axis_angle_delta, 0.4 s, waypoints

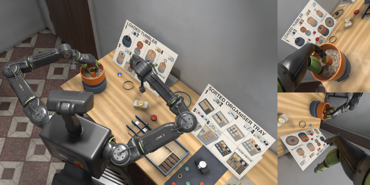R 496 -112 359, 82 -17 -55, -1 95 -31, 96, tips 15 -12 123, 21 106 124, 4 106 125, -13 107 122, -28 104 102. L 476 226 145, 4 -2 -100, -67 74 -4, 32, tips 14 -23 124, 23 -70 125, 6 -70 125, -10 -40 59, -22 -41 54. Base. Camera -410 -534 1522, 51 26 -82, 44 -90 -1

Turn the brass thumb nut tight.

right position: 0.0 0.0 0.0; thumb: 0.0 0.0 0.0; index: 0.0 0.0 0.0; ring: 0.0 0.0 0.0
left position: 0.0 -0.2 0.1; rotation: -0.01 0.00 1.00 39.2; gripper: 3.1; thumb: 0.0 0.0 0.0; index: 0.0 0.0 0.0; middle: 0.0 0.1 0.1; ring: 0.0 0.1 0.3; little: 0.0 0.0 0.2
base: 0.0 0.0 0.0
